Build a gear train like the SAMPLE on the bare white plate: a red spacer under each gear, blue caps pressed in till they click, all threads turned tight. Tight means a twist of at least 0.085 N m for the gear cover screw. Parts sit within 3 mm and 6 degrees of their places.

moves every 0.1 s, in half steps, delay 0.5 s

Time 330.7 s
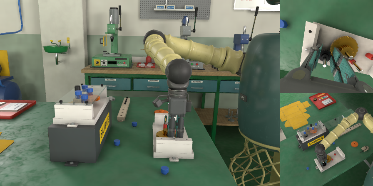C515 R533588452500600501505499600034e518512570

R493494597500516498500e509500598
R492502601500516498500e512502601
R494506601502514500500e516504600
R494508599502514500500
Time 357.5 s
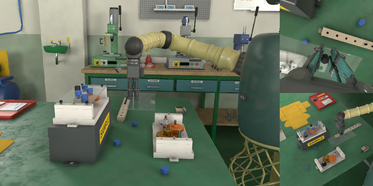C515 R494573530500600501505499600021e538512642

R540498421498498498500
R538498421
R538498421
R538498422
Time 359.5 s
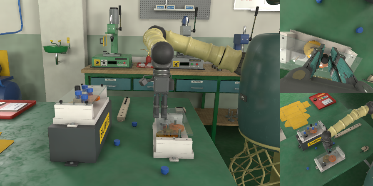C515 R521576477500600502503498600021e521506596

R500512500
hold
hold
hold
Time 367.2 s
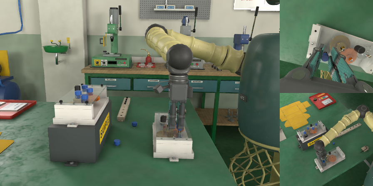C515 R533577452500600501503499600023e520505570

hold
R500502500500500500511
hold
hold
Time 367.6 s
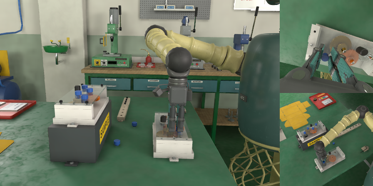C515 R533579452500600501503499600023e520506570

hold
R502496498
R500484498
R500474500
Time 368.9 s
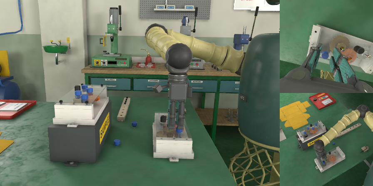C515 R533576452500600501503499600034e520504571

R500510498
R500516500
R500520500
R500520500
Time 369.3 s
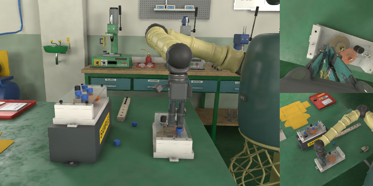C515 R533575452500600501503499600007e520504571

R500522500
hold
hold
R500514500
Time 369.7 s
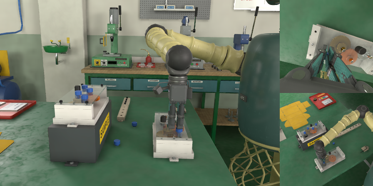C515 R533577452500600501503499600007e520505570

R500504500
R500496500
R500488500
R500488500
hold
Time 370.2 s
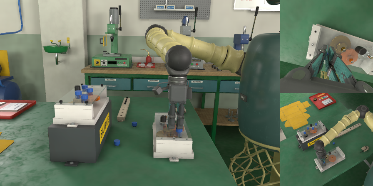C515 R533577452501600500503500600007e520505570

hold
R489486502
R478472505500504500533
R463480510500528500500
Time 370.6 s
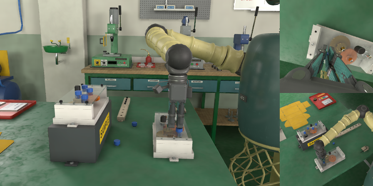C515 R533576452500600501503499600007e520504570

R450496513500554500500
R437510515500566500500
R427516516500570500500e499502514
R422518517500570500500e497506512
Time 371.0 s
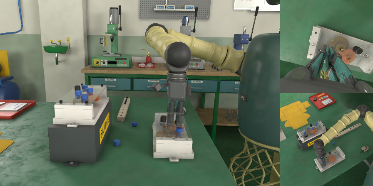C515 R531572453500600501504499600007e521503572

R422520519502570500500e498506510
R422522519502570502500e499504506
R422522519500570502500e499504506
R422520519500570502500e500502502
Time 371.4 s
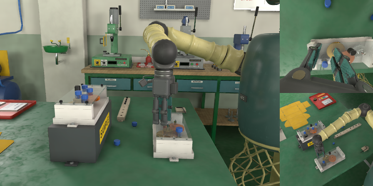C515 R519573455501600500543499590040e521501574

R424520520500568502500
R435520516500568502500
R446522512502562502500
R461526510502538502500
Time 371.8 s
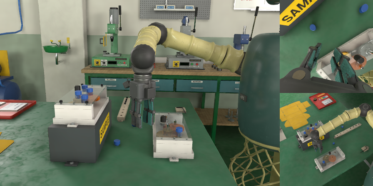C515 R502578459501600501584499554040e520502576

R472528504
R487520503
R496506501
hold
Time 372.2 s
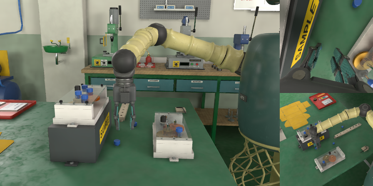C515 R484583463501600501600499499040e520504575

R502498498500500500500
R500502498
R501518496
R501534494
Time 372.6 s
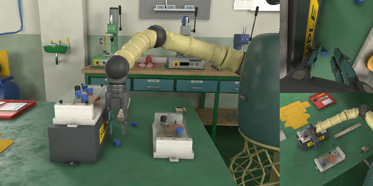C515 R481587464500600501600500493040e519506575

R501540496
R500538498
R502522500
R502506500
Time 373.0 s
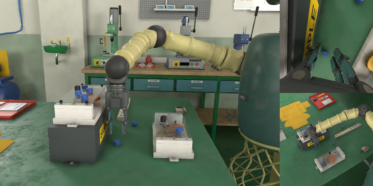C515 R481588464500600501600500493040e519506575

hold
R500500500500500500474
hold
hold
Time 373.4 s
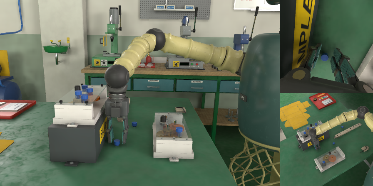C515 R481596463500600501600500493040e518510573

hold
hold
hold
R502480500
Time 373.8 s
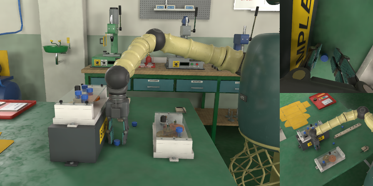C515 R481596463500600501600500493035e518510573

R506458501500498500500
R518446500500490500500
R531446501500480500500
R537454500500462500500
R543466501500444498500
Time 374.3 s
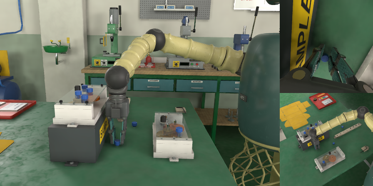C515 R481596463500600501600500493023e518510573

R551476501500436498500
R557478503500436500500
R561478501500436500500
R561480501500436498500
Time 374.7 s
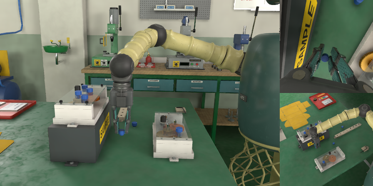C515 R487583463499600500599500511023e520504577

R561480501500436498500
R559480503500436498500
R559480503500436498500
R557484501500436498500
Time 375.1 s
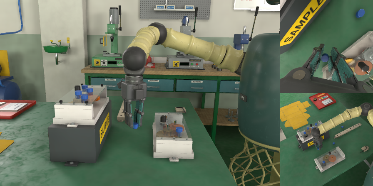C515 R497579464499600500586501551023e521502580

R549488501500438498500
R541490501500442498500
R534496502500462500500
R531502501500482500500e498508502
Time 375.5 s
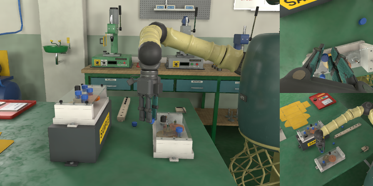C515 R511574465500600500550500586023e521502583

R518502500
hold
hold
R502510500
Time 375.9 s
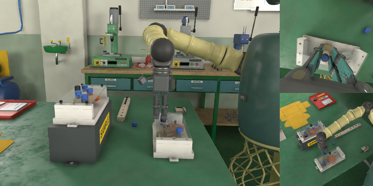C515 R521572465500600500508500600023e521502585

R504518501
R504518501
R502516500
R500514498
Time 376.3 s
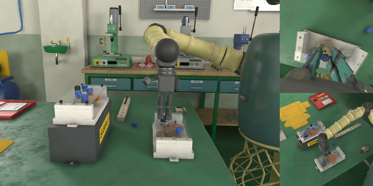C515 R524572465500600500503500600023e521503585

R498514498
R498512500
R500510500
R500508498
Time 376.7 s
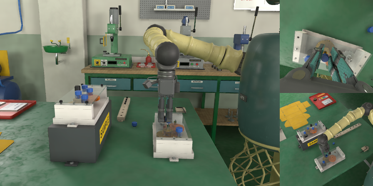C515 R525575466500600500503500600023e520504585

R500506498
R500504500
hold
hold
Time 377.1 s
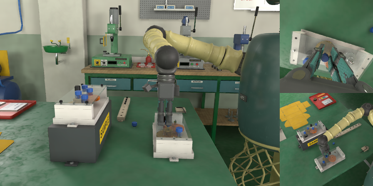C515 R524578465500600500503500600023e520506584

hold
R500500500500500500511
hold
hold
hold
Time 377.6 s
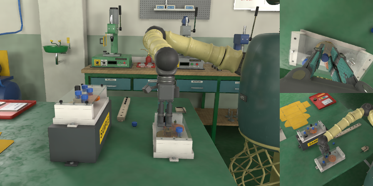C515 R524580465500600500503500600023e520507584

R500492498
R500476500
R502474500
R502486500
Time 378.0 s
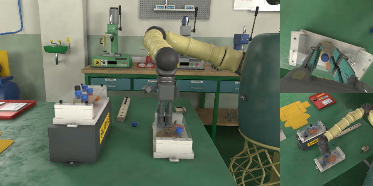C515 R524580465500600500503500600034e520507584

hold
hold
hold
R500500500500500500474
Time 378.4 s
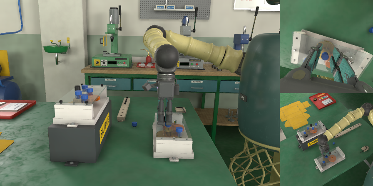C515 R524576465500600500503500600034e520506585

hold
hold
hold
hold
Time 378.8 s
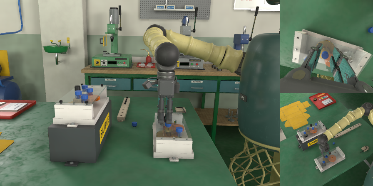C515 R524576465500600500503500600034e520505585

hold
R500504498
R500512498
R500518500
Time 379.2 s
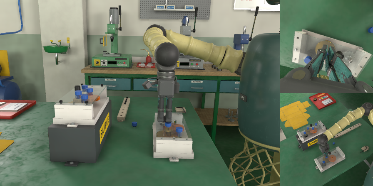C515 R524576465500600500503500600006e520505585

R500520500
R500520500
R500522500
hold
hold
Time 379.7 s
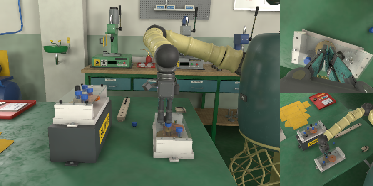C515 R524577465500600500503500600006e520505584

R500512500
R500504500
R500494500
R500488500
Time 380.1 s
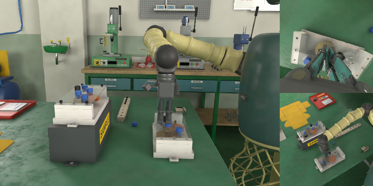C515 R524577465501600500503500600006e520506585

R502488500
hold
hold
hold
R498480502
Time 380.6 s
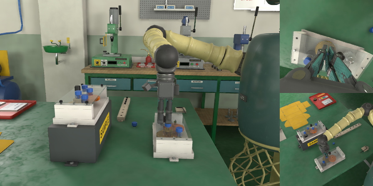C515 R524577465501600500503500600006e520505584

R492464508500500500540
R476470532
R459488556500502500500
R448510568500504500500e504518564
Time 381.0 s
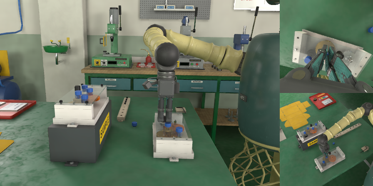C515 R524576465500600500503500600006e520504585

R447528570e504528566
R447536570502504500500e505528561
R447536572
R447534572500504500500
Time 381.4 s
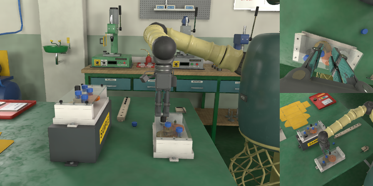C515 R521570470500600500503500600040e521502588

R447536572
R448534568502504500500
R451532563
R462526551
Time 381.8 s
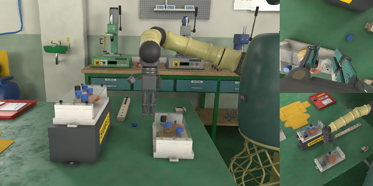C515 R509576486500600500506499600046e522507603

R473518537500502502500
R485508519
R497502505
hold
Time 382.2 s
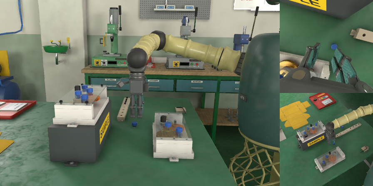C515 R497584501501600500509499600046e525512616

hold
hold
hold
hold
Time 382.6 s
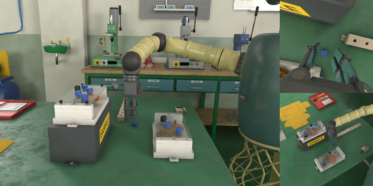C515 R491587508500600500510500599046e527515622

hold
R500500498
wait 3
R501516496500500500494
R501534494
R501542496e493528496
R500536500
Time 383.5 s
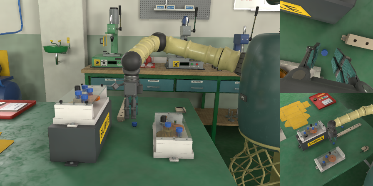C515 R492587508500600500510500599046e527515622

R502522500
R502506500500500500500
hold
R500498500500500500474
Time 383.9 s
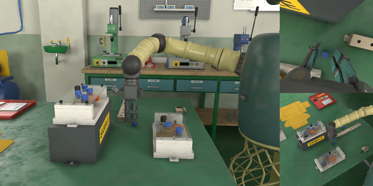C515 R492592507500600500510500599040e526517621

hold
hold
R500500498
hold
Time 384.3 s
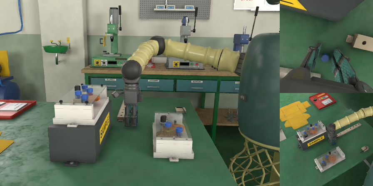C515 R492596507500600500510500599040e525520621

hold
R502478498
R507454495
R520436484
R538432470
R555440455
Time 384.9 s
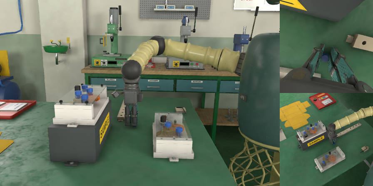C515 R492596507500600500510500599023e525520621

R570452446
R575458441
R575462441e492476453
R577462439
